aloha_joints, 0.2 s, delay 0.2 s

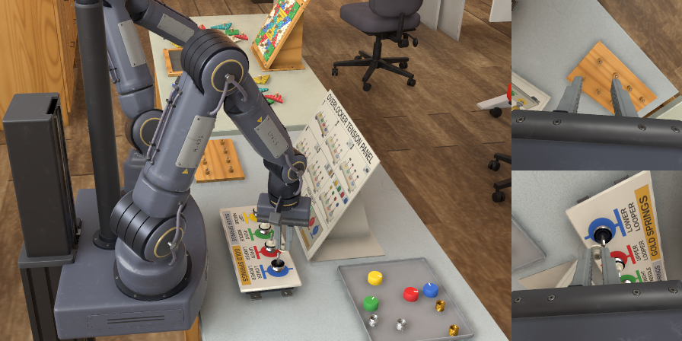R joints -40 30 -19 125 -6 29 -46, 345 -61 966, 4 14 -99, -96 28 0, 12. L joints 12 -15 -30 127 -27 56 13, 200 420 1042, 0 0 -100, -66 76 0, 39. Torso joints 577. Base. Camera 118 -1280 1839, 12 87 -49, 99 -12 1
[0.207, -0.264, -0.522, 2.208, -0.477, 0.978, 0.220, 0.36, -0.692, 0.520, -0.325, 2.179, -0.109, 0.511, -0.797, 0.11, 0.577, 0.000, 0.000, 0.000]

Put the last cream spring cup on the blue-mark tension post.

[0.207, -0.265, -0.522, 2.208, -0.477, 0.977, 0.219, 0.36, -0.702, 0.516, -0.325, 2.216, -0.106, 0.483, -0.778, 0.06, 0.577, 0.000, 0.000, 0.000]
